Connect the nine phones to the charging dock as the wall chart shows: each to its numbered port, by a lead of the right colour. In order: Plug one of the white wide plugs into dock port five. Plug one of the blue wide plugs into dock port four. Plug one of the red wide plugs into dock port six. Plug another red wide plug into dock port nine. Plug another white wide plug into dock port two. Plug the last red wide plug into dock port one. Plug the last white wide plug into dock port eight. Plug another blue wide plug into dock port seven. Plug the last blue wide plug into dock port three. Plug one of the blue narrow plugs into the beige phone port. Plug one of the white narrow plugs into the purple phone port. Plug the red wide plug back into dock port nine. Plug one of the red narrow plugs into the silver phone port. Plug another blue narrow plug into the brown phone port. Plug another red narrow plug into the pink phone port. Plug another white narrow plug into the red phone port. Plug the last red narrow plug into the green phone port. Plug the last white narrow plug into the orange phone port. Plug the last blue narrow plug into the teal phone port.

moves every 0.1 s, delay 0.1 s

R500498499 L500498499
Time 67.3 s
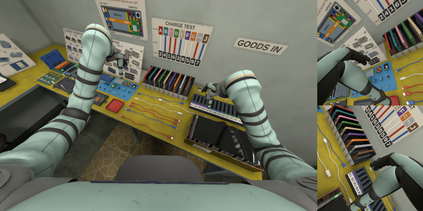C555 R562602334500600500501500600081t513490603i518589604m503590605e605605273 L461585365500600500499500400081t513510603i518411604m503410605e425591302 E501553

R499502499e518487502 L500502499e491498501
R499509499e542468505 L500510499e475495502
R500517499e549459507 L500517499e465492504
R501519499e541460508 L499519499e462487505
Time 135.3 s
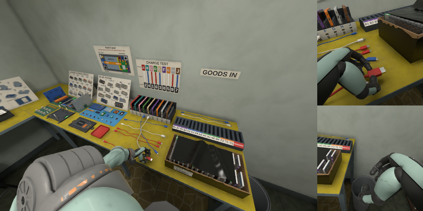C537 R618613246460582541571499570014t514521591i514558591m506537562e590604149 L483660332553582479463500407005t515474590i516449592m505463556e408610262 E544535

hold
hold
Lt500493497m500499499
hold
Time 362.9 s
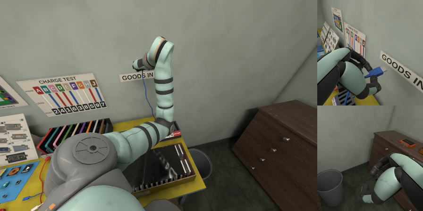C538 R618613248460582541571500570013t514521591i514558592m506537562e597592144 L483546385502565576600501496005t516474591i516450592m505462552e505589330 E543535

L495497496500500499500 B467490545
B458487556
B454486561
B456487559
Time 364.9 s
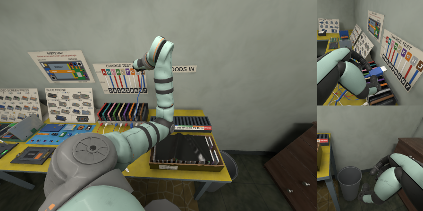C538 R617613248460582541571500570013t514521591i514558592m506537562e597592144 L483546385503566575600500496005t516474591i516450592m505462552e506589330 E543535

hold
hold
hold
hold
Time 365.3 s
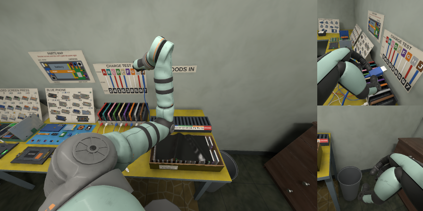C538 R618613248460582541571500570013t514521591i514558592m506537562e597592144 L483546386503565576600500496005t516474591i516450592m505462552e506589330 E543535

hold
hold
hold
hold
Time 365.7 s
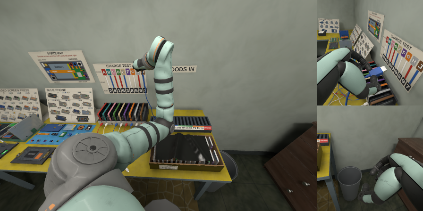C538 R618613248460582541571500570013t514521591i514558592m506537562e597592144 L483546385503565576600500496005t516474591i516450592m505462552e506589330 E543535

hold
hold
hold
hold
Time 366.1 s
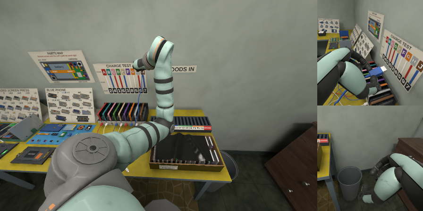C538 R618613248460582541571500570013t514521591i514558592m506537562e597592144 L483546386503565576600500496005t516474591i516450592m505462552e506589330 E543535

hold
hold
hold
hold
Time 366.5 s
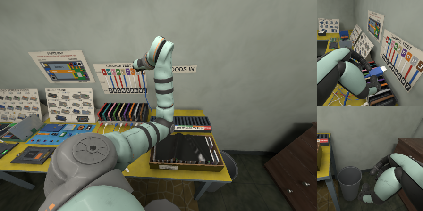C538 R618613248460582541571500570013t514521591i514558592m506537562e597592144 L483546386503565576600500496005t516474591i516450592m505462552e506589330 E543535

hold
hold
Lt501492497
hold
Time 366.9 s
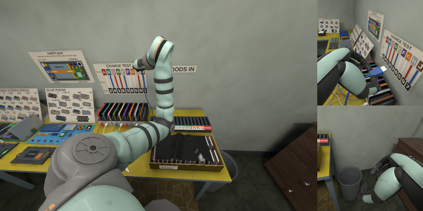C538 R618613248460582541571500570013t514521591i514558592m506537562e597592144 L483546385503565576600500496005t516474591i516450592m505462552e506589330 E543535

hold
hold
hold
hold
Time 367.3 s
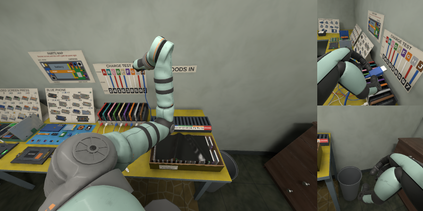C538 R618613248460582541571500570013t514521591i514558592m506537562e597592144 L483546385503565576600500496006t516474591i516450592m505462552e506589330 E543535

hold
hold
hold
hold
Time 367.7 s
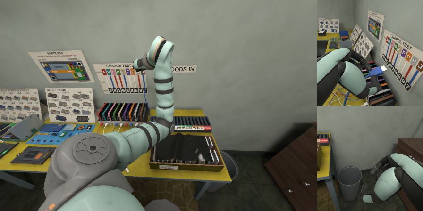C538 R618613248460582541571500570013t514521591i514558592m506537562e597592144 L483546385503565576600500496006t516474591i516450592m505462552e506589330 E543535

hold
hold
hold
hold
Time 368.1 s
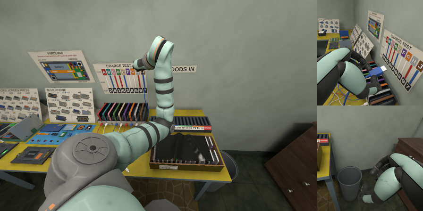C538 R618613248460582541571500570013t514521591i514558592m506537562e597592144 L483546385503565576600500496006t516474591i516450592m505462552e506589330 E543535

hold
hold
hold
hold
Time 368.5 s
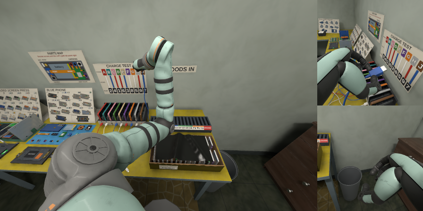C538 R618613248460582541571500570013t514521591i514558592m506537562e597592144 L483546385503565576600500496006t516474591i516450592m505462552e506589330 E543535

hold
hold
hold
hold
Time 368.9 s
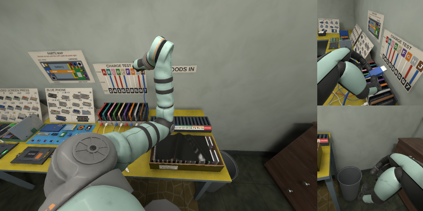C538 R618613248460582541571500570013t514521591i514558592m506537562e597592144 L483546385503565576600500496006t516474591i516450592m505462552e506589330 E543535

hold
hold
hold
hold
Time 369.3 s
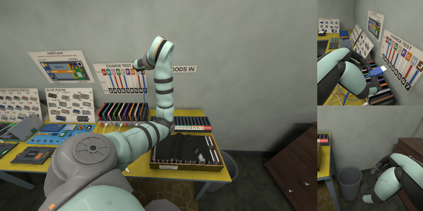C538 R618613248460582541571500570013t514521591i514558592m506537562e597592144 L483546385503565576600500496006t516474591i516450592m505462552e506589330 E543535

hold
hold
hold
hold
hold
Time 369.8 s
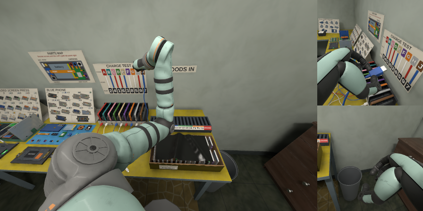C538 R618613248460582541571500570013t514521591i514558592m506537562e597592144 L483546385503565576600500496006t516474591i516450592m505462552e506589330 E543535

L498499499
L497502497501496500500
L495505495501492500500
L494507494501491500500
L494507493501491500500
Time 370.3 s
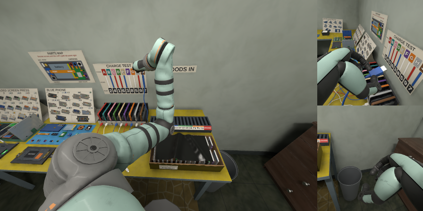C538 R618613248460582541571500570013t514521591i514558592m506537562e597592144 L482548384497565576600500504006t516474591i516450592m505462552e506591329 E543535

L494507494502491500500
L494508494502490500500
L493511492502487501500
L491514490502484501500
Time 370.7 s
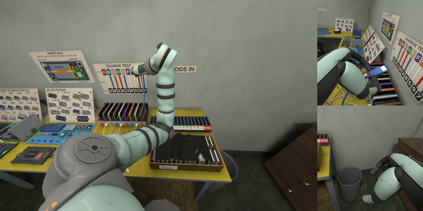C538 R618613248460582541571500570013t514521591i514558592m506537562e597592144 L479551382487563577599500516006t516474591i516450592m505462552e505594327 E543535

L489518490502483500500
L487521492502485500500
L484525494502488501500e489519491
L481528497501490501500e486520491
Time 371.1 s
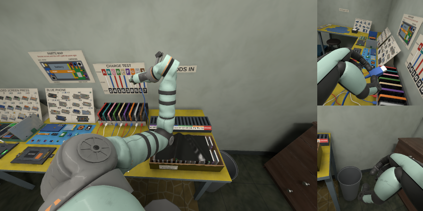C538 R617613248460582541571500570013t514521591i514558592m506537562e597592144 L475559378469560574592500539006t516474591i516450592m505462552e504600323 E543535

L478527499501490500500e486518491
L475525500501491500500
L472525500501493500500
L469527501500494500500
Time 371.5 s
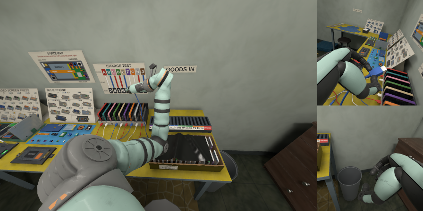C538 R618613248460582541571500570013t514521591i514558592m506537562e597592144 L466571377457558570585500552006t516474591i516450592m505462552e498608319 E543535

L467531503499498500500
L466535504498502499500t501491497i502510494
L463536505498505498500t501489496i502512493e468522486
L461535505498505498500t501487494i502513491e465520486
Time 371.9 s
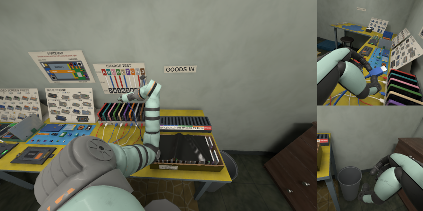C538 R618613248460582541571500570013t514521591i514558592m506537562e597592144 L452585378455559568583500555006t516474591i516450592m505462552e488617314 E543535

L461533504497505498500t501485493i501515490e466516485
L461532504497506498500t502483492i502516489e466514484
L462534504496509498500t502481490i504517488e464514481
L465536503495511498500e462513477
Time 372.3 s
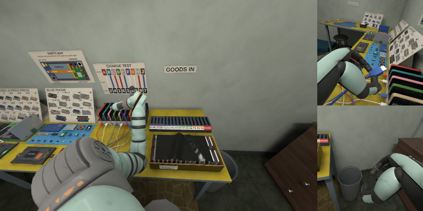C538 R618613248460582541571500570013t514521591i514558592m506537562e597592144 L433603381464563569589500547006t517474591i515450592m505462552e468626305 E543535

L467537503495513498500t501481490
L468538502495514498500
L470539502495515499500
L471540503495515499500e456500472
